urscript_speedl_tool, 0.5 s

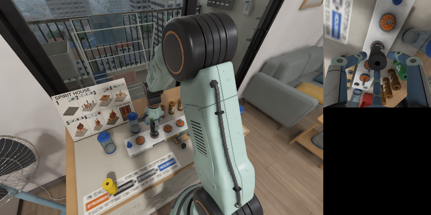R -42 596 459, -1 100 -1, -32 0 95, 55, tips 0 -36 147, 32 18 146, -29 17 146. Base. Camera 749, 0 71 70, 100 0 0

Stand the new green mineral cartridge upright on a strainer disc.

speedl(in_tool([-0.009, 0.054, -0.072, 0.00, 0.00, -0.15]), a=5)
rq_move(143)
set_thumb([0.000, 0.002, 0.001])
set_index([-0.005, -0.003, 0.000])
set_middle([0.000, 0.000, 0.000])
set_base([0.000, 0.000, 0.000])
